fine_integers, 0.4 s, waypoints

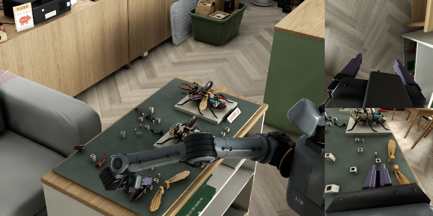R 412 -539 899, -82 -17 -55, -34 91 23, 13. L 462 -37 707, 0 0 -100, 0 -100 0, 94. Base. Camera 1135 634 2110, -47 -70 -54, -84 55 2
41231,-53867,89853,5146,-20898,-493,1261,46175,-3669,70660,-31414,1,0,9400,0,0,0

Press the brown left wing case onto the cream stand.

41231,-53867,91853,5138,-20903,-487,0,46127,-3656,70689,-31410,3,6,9400,79,-32,-3
